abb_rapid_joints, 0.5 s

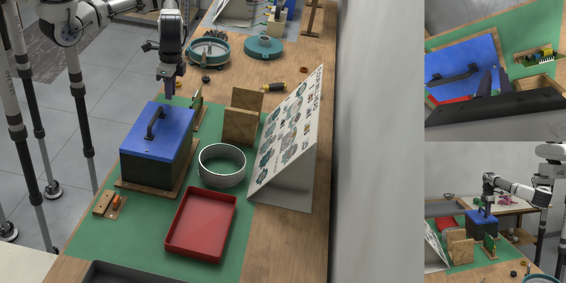R joints -69 94 78 127 79 97 111, 612 33 194, 0 0 -100, -17 99 0, 17. Torso joints 630. Base. Camera 1191 -964 967, -30 71 -64, 90 44 7
MoveAbsJ [-68.9,94.5,77.7,127.3,79.1,97.1,110.8], vmax, fine, tool0;
g_MoveTo 17.0;
Set_torso [630.3];
Set_base [0.0,0.0,0.0];

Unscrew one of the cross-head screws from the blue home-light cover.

MoveAbsJ [-69.2,92.5,80.8,128.0,82.3,95.2,111.3], vmax, fine, tool0;
Set_base [-0.1,0.0,0.0];
